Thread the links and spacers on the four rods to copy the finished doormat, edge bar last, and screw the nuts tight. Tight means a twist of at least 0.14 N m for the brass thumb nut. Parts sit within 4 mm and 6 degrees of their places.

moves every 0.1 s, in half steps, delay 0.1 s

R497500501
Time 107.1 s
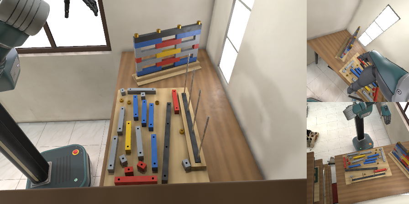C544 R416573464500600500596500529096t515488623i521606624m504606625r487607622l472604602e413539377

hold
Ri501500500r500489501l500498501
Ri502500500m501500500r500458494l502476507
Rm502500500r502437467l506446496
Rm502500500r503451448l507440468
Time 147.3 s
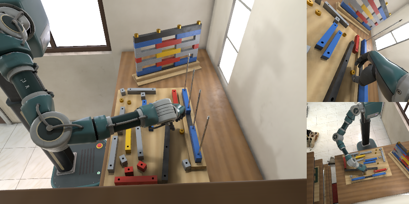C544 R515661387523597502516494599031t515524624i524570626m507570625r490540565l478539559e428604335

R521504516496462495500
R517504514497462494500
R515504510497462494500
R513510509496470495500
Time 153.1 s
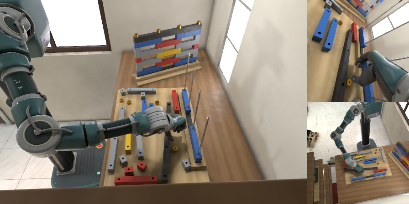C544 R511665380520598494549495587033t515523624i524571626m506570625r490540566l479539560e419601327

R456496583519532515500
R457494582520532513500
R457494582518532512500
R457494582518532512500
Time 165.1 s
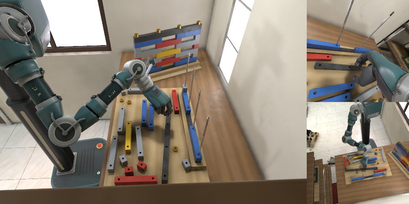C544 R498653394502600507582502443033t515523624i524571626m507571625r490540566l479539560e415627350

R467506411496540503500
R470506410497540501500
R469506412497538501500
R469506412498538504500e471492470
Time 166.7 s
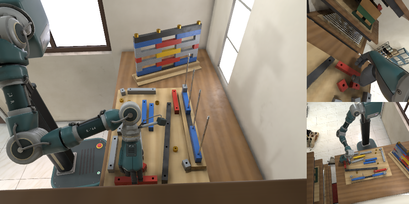C544 R478665332501600501502501400033t515523624i524571626m507571625r490540566l479539560e395626337

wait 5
R499498502
hold
R499498502
R499498502
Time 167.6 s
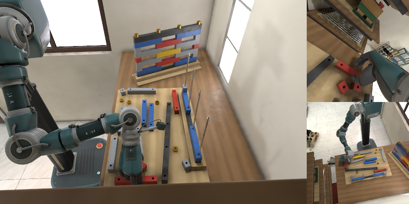C544 R478666331501600500503500400033t515523624i524571626m507571625r490540566l479539560e395626337

hold
R499500502
R499512502
R497526501
R497538501
R497540501t500502500i500496499m500498500
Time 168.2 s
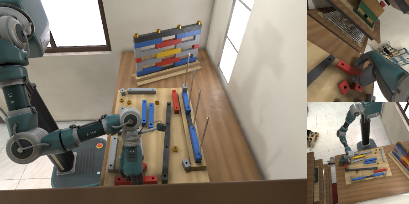C544 R478670331501600501503501400033t515523624i524571626m507571625r490540566l479539560e395627339

R497534501t500504500i500494499m500496500
R497522501t500504500i500495500m500496500
R499510502t500504500i500496500m500496500
Rt500503500i500496500m500496500
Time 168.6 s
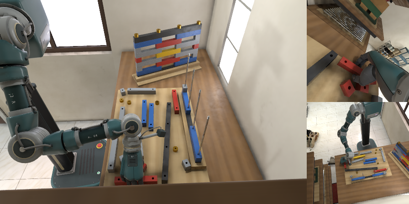C544 R478677331501600501502501400024t515527624i524566625m507567625r490540566l479539560e394629340

Rt500503500i500495500m500496500
R497498501t500504500i500501500m500496500
Rt499500500i500499500m499500500
Rt500506498i499496499m500498499l500500499
R497496501t501513496i499493498m500495497r500500497l500500497
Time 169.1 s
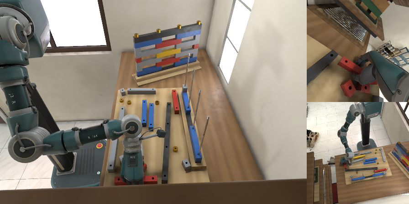C544 R478677331501600501502500400020t515529625i524564626m506564625r490540566l479539560e395629340

R497480501t502517495i499492498m500492497
R498458504i499492497r500500497l501500497
R505434512i498491497m499492497r500500497l501501498e517484486
R511422522500498500500l501501498
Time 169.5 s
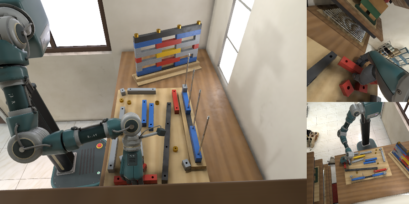C544 R478671332501600501502500400017t515530624i524562625m507563625r491540562l479539556e396627339

R516432529500486500500r500500497l500500498
R517450535502472501500
R524454543500464500500r499501497l500500498
R530450553500462500500
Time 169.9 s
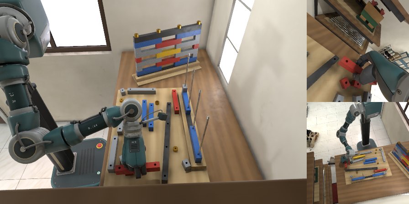C544 R482659338501600501515501401017t515530624i523562625m506562625r491540559l479540554e399624337

R536446559500462500500
R535444561500462500500t501516495i499492498r500501499l500501498
R535444561500462500500
R533444560501462498500e538480498
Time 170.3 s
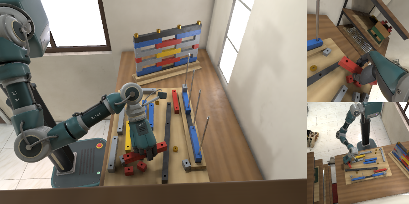C544 R489648349500600500542500409017t515530624i523563625m506562625r490541557l478541552e407622337

R533444560501462498500r500501499l500501499
R533444560500462500500
R534444562502462501500
R535442561500462500500
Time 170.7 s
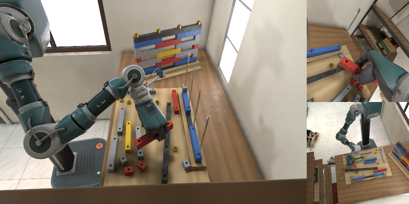C544 R497637361500600500565500424017t515530624i523562625m506563625r490542556l478542551e416618338

R533444560501462498500
R533444560501460498500
R533444560500462500500
R533444560500462500500
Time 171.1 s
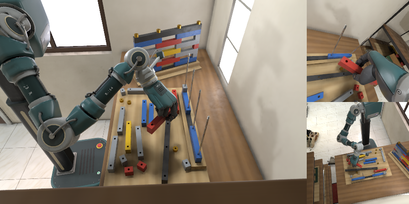C544 R505625373501600500583500445017t515530624i523562625m506563625r490542556l478542551e426614342

R535444561500462500500
R533444560501462498500
R533444560503462499500
R533446557502462501500
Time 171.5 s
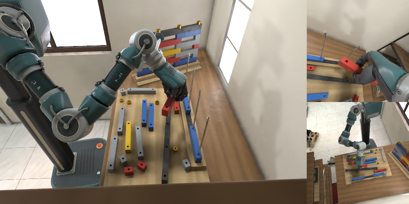C544 R512614386501600500595500469017t515530624i523562625m506563625r490542556l478542551e436609348

R529454550500462500500
R524462543501464498500
R527464538501468498500
R536464538501476498500
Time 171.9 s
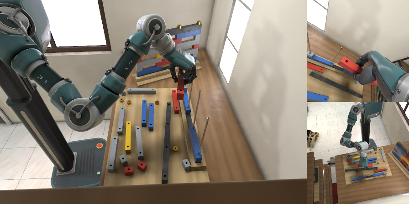C544 R519605395500600501600500495017t515530624i523562625m506563625r490542556l478542551e443604353

R551474535500486500500
R560488528
R551502515
R534512505
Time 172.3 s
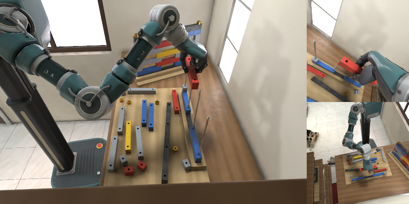C544 R530601401499600501600501504017t515530624i523562625m506563625r490542556l478542551e450599360

R513510501
hold
hold
hold
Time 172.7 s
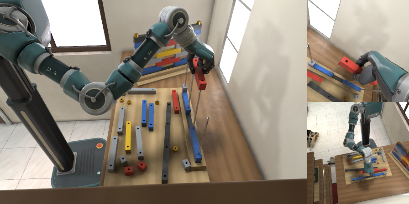C544 R533603402500600501600500504017t515530624i523562625m506563625r490542556l478542551e450599361

R498508504499500497500
R498514504497500496500
R496516503
R496512503
